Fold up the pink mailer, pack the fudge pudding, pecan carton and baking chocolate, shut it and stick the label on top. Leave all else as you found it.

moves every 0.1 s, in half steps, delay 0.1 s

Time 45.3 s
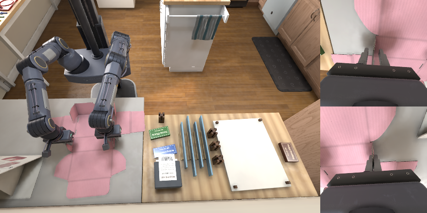C559 R387700313500600503401500490002e355633382 L443699318500600500401500489030e447639397

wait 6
R496494505493500499500 L496496506
R495492507484500499500 L495492507
R495488512472500499500 L494488510500502500500
R497486515462500497500 L497490513502502499500
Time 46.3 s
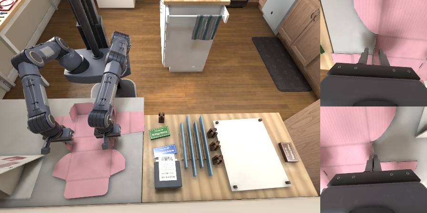C559 R387699313500600495400500490002e353628384 L442698319500600500401500490030e447638397

R498486517459500494500 L498488514502500499500
R498488519456498493500 L498488514
R498490517457498495500 L498488514503500501500
R498492517455500496500 L498490517
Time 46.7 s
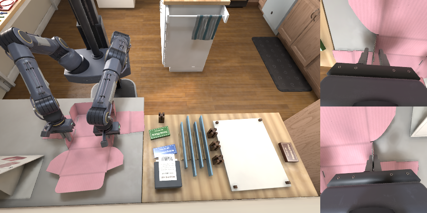C559 R386697317503594465400500490002e347610396 L442696321500600502401500490030e447634399

R498494519455500496500 L498490517
R499494521458498497500 L499490516
R499496516467498497500 L498494514503500501500
R499498512476500497500 L498496510503500501469
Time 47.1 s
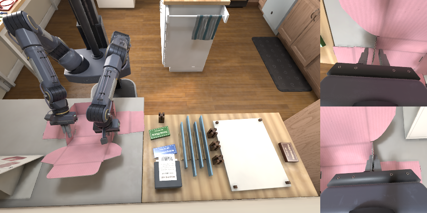C559 R386695320506579438400500490002e354600410 L441694324500600503401500490030e449630401

R499498507486500498500 L498498505
hold
hold
hold
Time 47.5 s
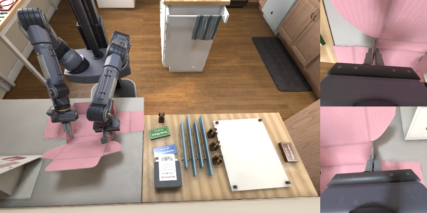C559 R386695322507573432401500490002e365599416 L441694325499600504400500490003e449630401

hold
R497500499498502501533
hold
hold
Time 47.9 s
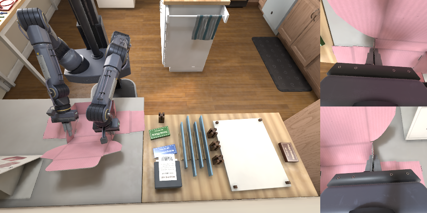C559 R386695322507573432401500490002e364599416 L441694325499600504400500490002e449630401

hold
hold
hold
hold
